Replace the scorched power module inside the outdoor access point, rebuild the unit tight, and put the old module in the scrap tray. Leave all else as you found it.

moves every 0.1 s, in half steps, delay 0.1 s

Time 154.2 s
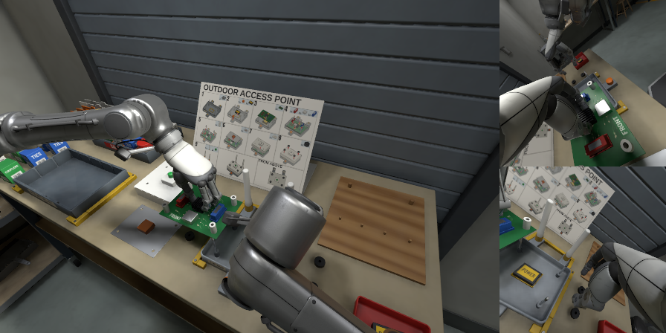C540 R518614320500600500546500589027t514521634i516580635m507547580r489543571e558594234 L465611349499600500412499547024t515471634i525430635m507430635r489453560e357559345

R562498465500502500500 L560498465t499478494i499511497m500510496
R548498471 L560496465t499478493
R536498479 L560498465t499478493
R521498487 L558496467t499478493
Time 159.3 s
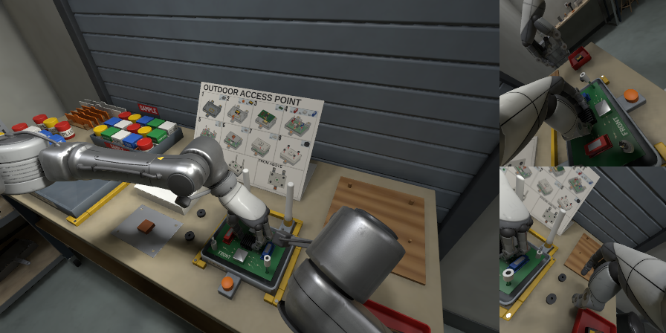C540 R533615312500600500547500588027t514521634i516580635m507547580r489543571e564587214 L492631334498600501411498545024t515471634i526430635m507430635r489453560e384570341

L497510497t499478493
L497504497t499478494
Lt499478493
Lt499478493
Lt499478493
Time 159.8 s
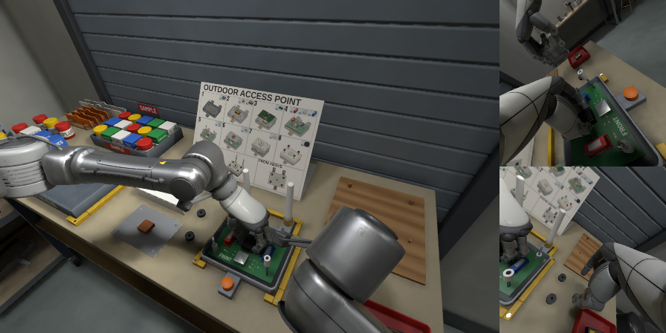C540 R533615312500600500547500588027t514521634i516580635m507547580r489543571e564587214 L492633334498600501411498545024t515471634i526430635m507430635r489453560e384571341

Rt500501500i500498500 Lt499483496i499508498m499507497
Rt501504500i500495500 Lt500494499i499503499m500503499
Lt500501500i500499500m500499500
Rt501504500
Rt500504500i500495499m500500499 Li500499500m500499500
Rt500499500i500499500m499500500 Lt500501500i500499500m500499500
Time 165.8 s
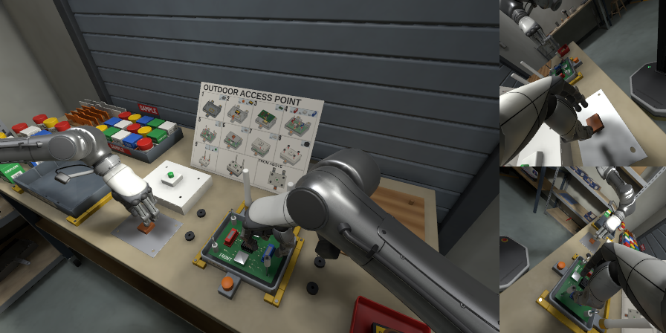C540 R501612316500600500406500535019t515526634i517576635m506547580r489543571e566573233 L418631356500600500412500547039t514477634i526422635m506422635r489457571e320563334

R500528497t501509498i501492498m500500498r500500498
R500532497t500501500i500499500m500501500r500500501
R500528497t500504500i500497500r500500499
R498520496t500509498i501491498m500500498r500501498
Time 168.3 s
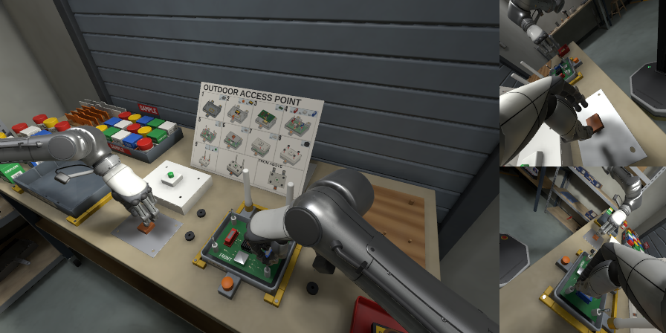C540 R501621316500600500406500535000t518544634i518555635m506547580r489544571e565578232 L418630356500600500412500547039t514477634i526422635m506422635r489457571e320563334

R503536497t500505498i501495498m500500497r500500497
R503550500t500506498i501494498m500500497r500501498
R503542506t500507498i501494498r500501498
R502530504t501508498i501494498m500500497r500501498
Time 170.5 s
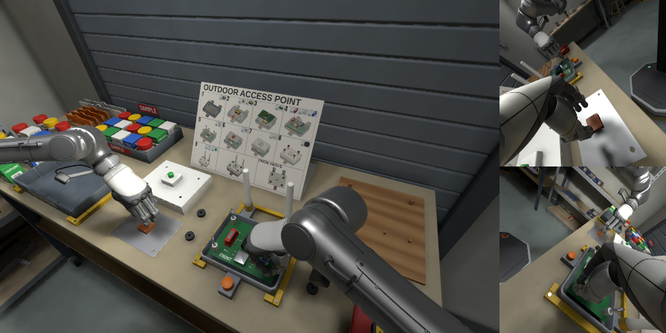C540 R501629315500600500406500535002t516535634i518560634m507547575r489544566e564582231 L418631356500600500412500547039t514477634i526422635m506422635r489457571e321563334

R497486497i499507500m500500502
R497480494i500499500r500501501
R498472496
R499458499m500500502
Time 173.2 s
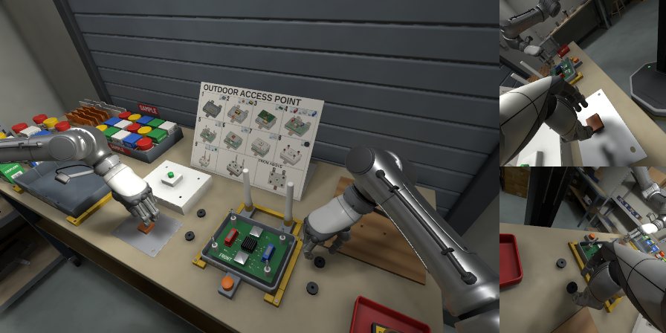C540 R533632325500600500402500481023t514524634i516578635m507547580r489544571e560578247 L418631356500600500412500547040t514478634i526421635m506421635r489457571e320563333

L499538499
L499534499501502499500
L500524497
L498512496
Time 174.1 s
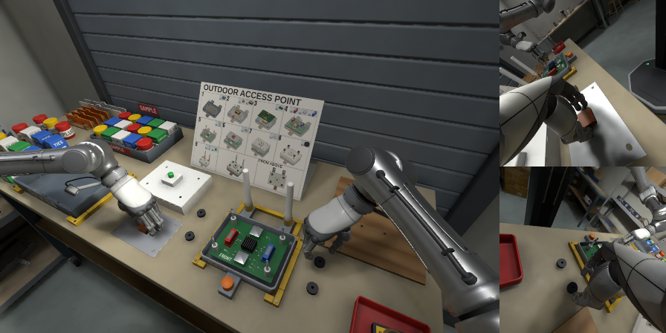C540 R533632325500600500402500481023t514524634i516578635m507547580r489544571e560578247 L418640356500600500412500548045t514480634i526418635m506419635r489457571e322569333

hold
Lt501494500i500505500m500505500
L499500499500500500500t500499500i500505500m500505500
Li500505500m500505500
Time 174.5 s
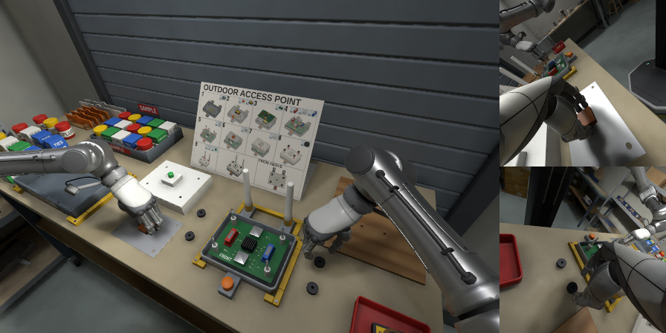C540 R533632325500600500402500481023t514524634i516578635m507547580r489544571e560579247 L418640356500600500412500548035t514475634i526424635m506425635r489457571e322569333

R500498497 Li500505500m500505500
Li500505500m501500500
Lt501491498i499502499m500503498r500500499
Lt502481496i499504499m500506498r500500497
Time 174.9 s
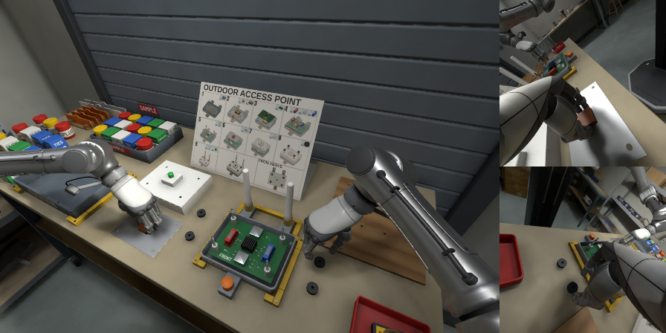C540 R534632325500600500402500481023t514524634i516578635m507547580r489544571e560578247 L419640356500600500412500548032t514477635i526429636m507428636r489457571e322569333

L499498499t502475493i498507497m499510496
L500492497t502478494i499509497r500500497
L500482497t502478494i499511497m500511496r500500497
L500464497t501479494r500500497
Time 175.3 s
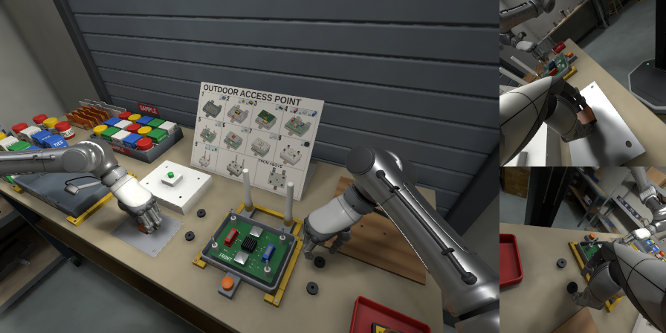C540 R533632325500600500402500481023t514524634i516578635m507547580r489544571e560579247 L418640356500600500412500548029t515473634i525428635m506428635r489457568e322569333

L500448497t501479494r500500497
L500432497t501479494r500499497e499464507
L501420499t501479494r500499497e500456508
L513420495t501479494r500499497e509462511
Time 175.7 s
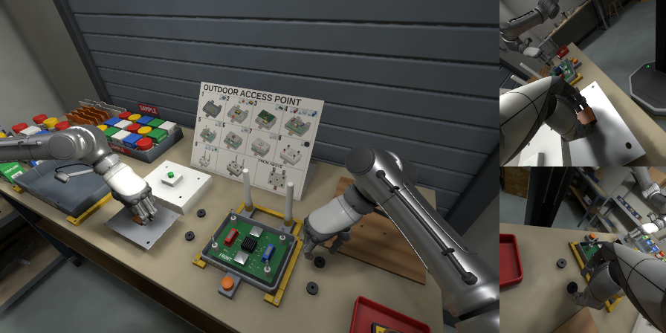C540 R533632325500600500402500481023t514524634i516578635m507547580r489544571e560578247 L419628356500600501412500548028t515473634i526428635m507428635r489456564e320563334

L527428492t501479494e517470514
L548446487t501479494r500499498e536486520
L567466483t501479494e555496526
L583484481t501479494r500498499e570504530
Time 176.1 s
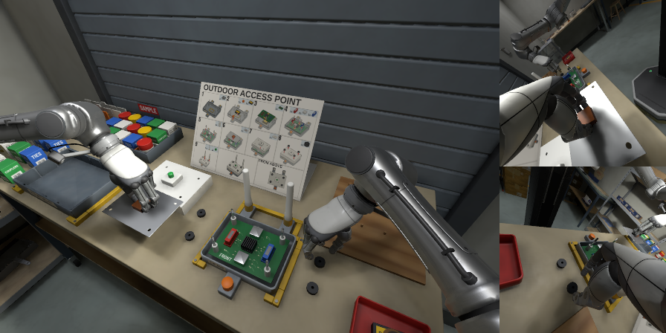C540 R533632325500600500402500481023t514524634i516578635m507547580r489544571e560578247 L426614354500600500412500548028t515473634i526428635m507428635r489455561e324556336

L590494480t501479494e577512528
L594498475t501479494e580512525
L594498475501498499500t501479494
L590496474t501479494
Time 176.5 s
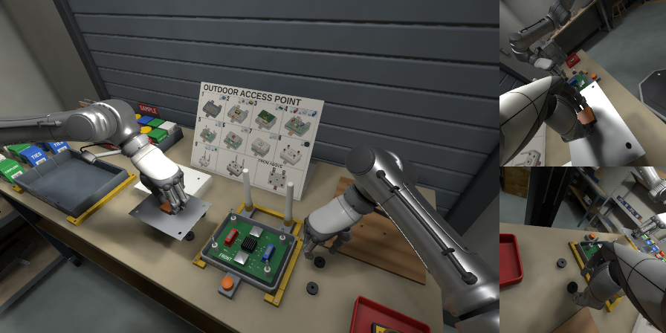C540 R534632325500600500402500481023t514524634i516578635m507547580r489544571e560579247 L447613350500600500412500548028t515473634i526428635m507428635r489453560e339557342

L588496473t501479494
L585498470t501479494
L581498469t501479494
L579498467t501479494e577502503
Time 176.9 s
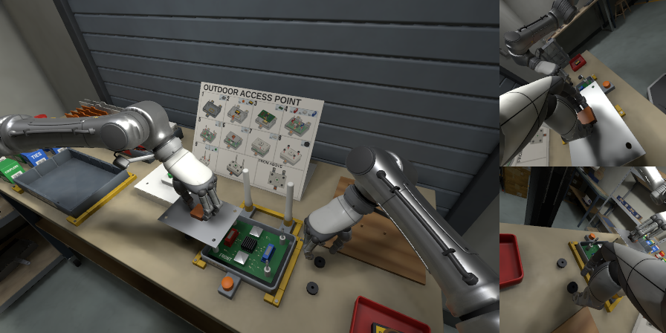C540 R534632325500600500402500481023t514524634i516578635m507547580r489544571e560579247 L466613344500600500412500548028t515473634i526428635m507428635r489453560e357559345

L579498467t501479494e579500500
L575498469t501479494e575506496
L568498471t501479494e572506493
L556498475t501479494e559504492
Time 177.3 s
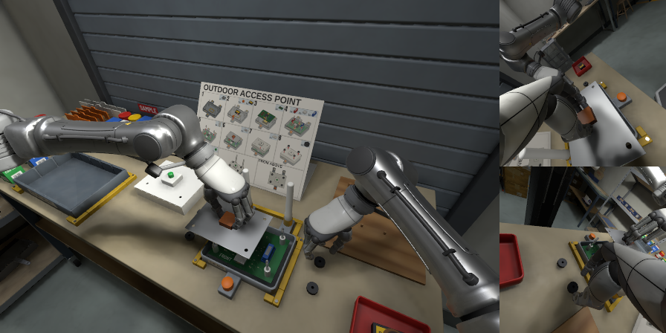C540 R534632325500600500402500481023t514524634i516578635m507547580r489544571e560579247 L484613337500600500412500548028t515473634i526428635m507428635r489453560e374559345

L539498482t501479494e545506493
L521502489t501479494e527506495
L508506494t501479494
L503508497t501479494
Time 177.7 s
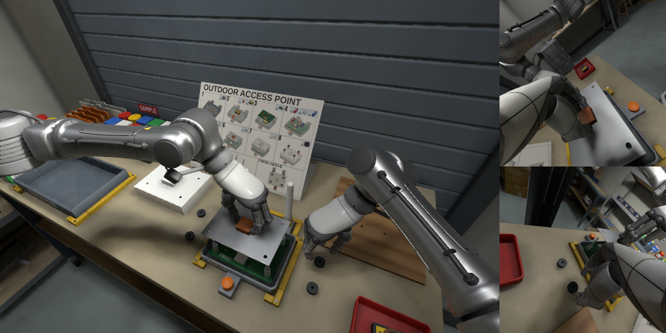C540 R534632325500600500402500481023t514524634i516578635m507547580r489544571e560578247 L492614334500600500412500548028t515473634i526428635m507428635r489453560e383560344

L500508497t501479494
L499508499t501479494
L497506497t501479494
L496502499t501479494
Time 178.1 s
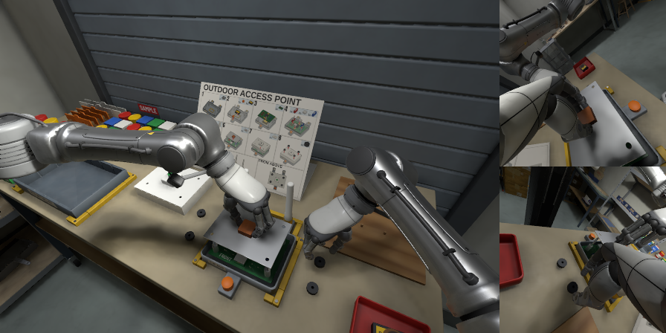C540 R534632325500600500402500481023t514524634i516578635m507547580r489544571e560578247 L492616334500600500412500548028t515473634i526428635m507428635r489453560e384561343

Lt501479494
Lt501479494
Lt501479494
Lt501479494
Lt501479494
Lt501479494
Lt501479494
Lt501479494
Lt501479494
Lt501479494
L497502500499498501500t501479494
L497506503t501479494
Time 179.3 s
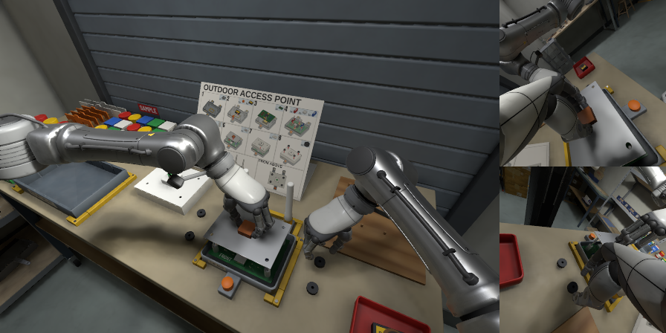C540 R534632325500600500402500481023t514524634i516578635m507547580r489544571e560578247 L492617334500600501412500548028t515473634i526428635m507428635r489453560e384562343

L496508502499498501500t501479494
L497508500t501479494
L497508497t501479495
L497506497t500479495
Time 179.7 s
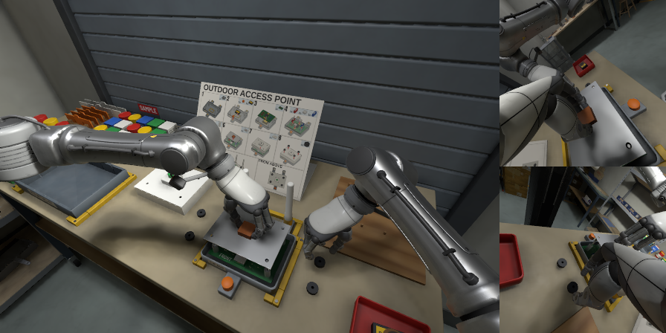C540 R534632325500600500402500481023t514524634i516578635m507547580r489544571e560578247 L492619335499600499411499546028t515473634i526428635m507428635r489453560e384563343

Lt500479494
L497500500t501479494m499511496
Lt501479494
L497498497t500479494
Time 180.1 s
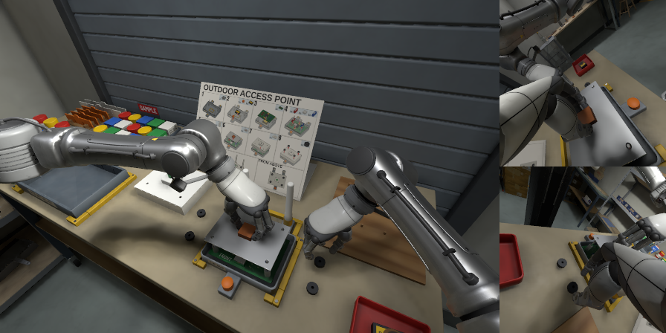C540 R534632325500600500402500481023t514524634i516578635m507547580r489544571e560578247 L492620335499600499411499546028t515473634i526429635m507428635r489453560e384563343

L497498497t500479494
L497508497t500479494
L497520497t500479494
L499526499t500479494
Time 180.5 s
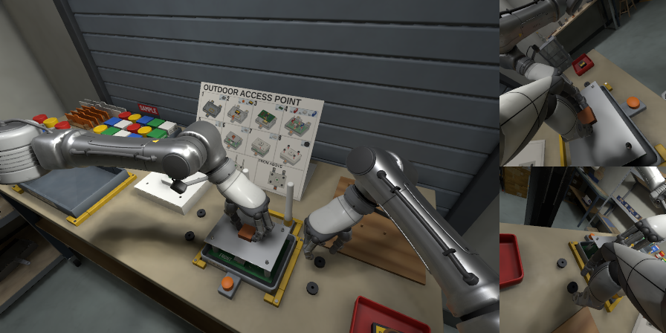C540 R534632325500600500402500481023t514524634i516578635m507547580r489544571e560578247 L492622334499600499411499546028t515473634i526429635m507428635r489453560e384564343

L499526499t500479494
L497522497t500479494
L496514499t500479494
Lt500479494
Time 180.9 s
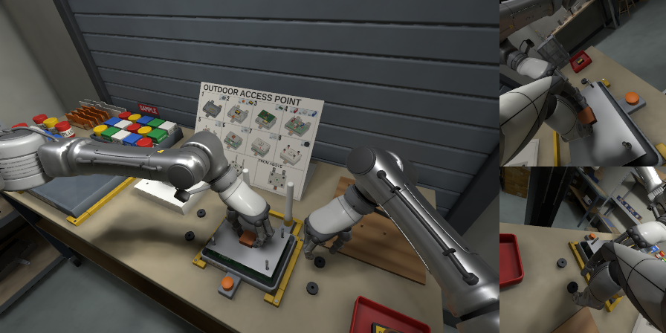C540 R534632325500600500402500481023t514524634i516578635m507547580r489544571e560578247 L492628334499600499411499546028t515473634i526429635m507428635r489453560e384568342

Lt500479494
Lt500479494
Lt500479494
L499500499t500484496i499507498m500508497
Lt500494499i500503499m500503499
Lt500501500i500499500m500499500
hold
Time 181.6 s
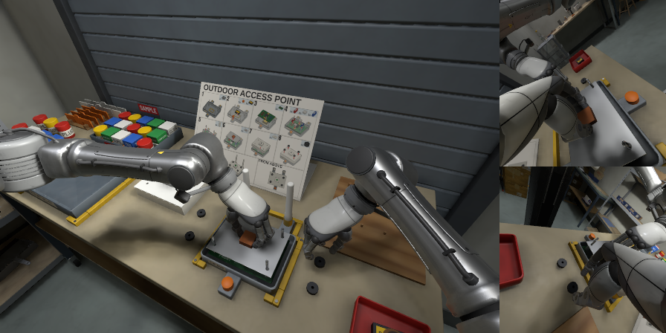C540 R534632325500600500402500481023t514524634i516578635m507547580r489544571e560578247 L492628334499600499411499546030t514475634i526428635m507428635r489453560e384568342

Li500499500m500499500
Lt500501500i500499500m500499500
Lt500503500i500497500m500497500
Lt499506500i500491500m500491500r500501503
Lt498510500i499486500m500486500r500501505
Lt498514499i499483500m500483500r500501506
Lt498513499i499483499m499483499r500501506
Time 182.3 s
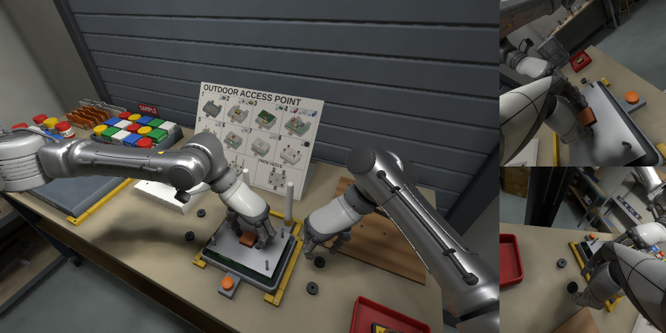C540 R534632325500600500402500481023t514524634i516578635m507547580r489544571e560578247 L492628335499600499411499546045t513481634i526419635m507419635r489454563e384568342

Lt499504500i500488499m499487500r500501505
Lt500499500i500497500r500502504
L497498497i501505501m500497501
Lt500498500i500507501m501500501
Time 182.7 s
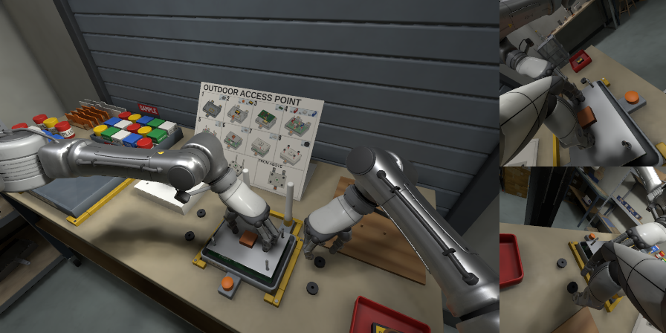C540 R534632325500600500402500481023t514524634i516578635m507547580r489544571e560578247 L492628335499600499411500546071t512490634i525403634m506403634r489456570e384568342

Lm501502501r500500501
L496496499i500502500m501504500
L496486499m500505500
L497470500m500505500
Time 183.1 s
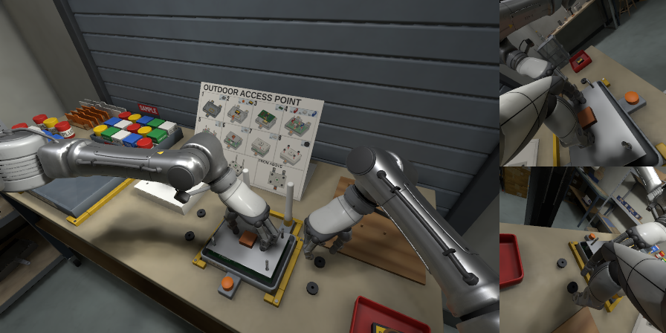C540 R534632325500600500402500481023t514524634i516578635m507547580r489544571e560578247 L492628334499600499411500546065t512488634i525410635m507404635r489457571e384568342

L496446502m500504500e502468507
L490430505e496454510
L474440519e481466509
L453460538e462480508
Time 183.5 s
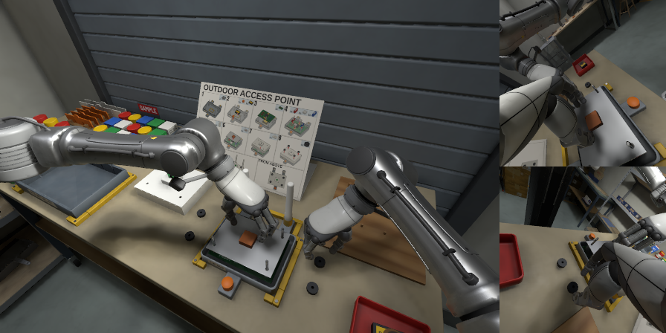C540 R534632325500600500402500481023t514524634i516578635m507547580r489544571e560579247 L491618335499600500411499546062t512488634i526410635m507410635r489456571e383561343

L436480558
L423492571500502500500
L419500575
L421500574
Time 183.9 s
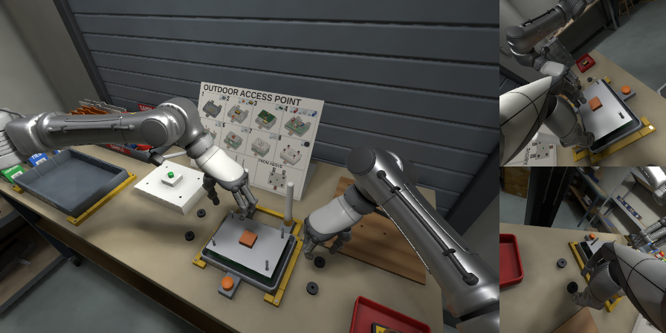C540 R534632325500600500402500481023t514524634i516578635m507547580r489544571e560579247 L479612347500600500412500547062t512488634i526410635m507410635r489456571e372559345

L421498574
L422498572e462494500
L421498574500500500500e462496497
L421498574e472496498
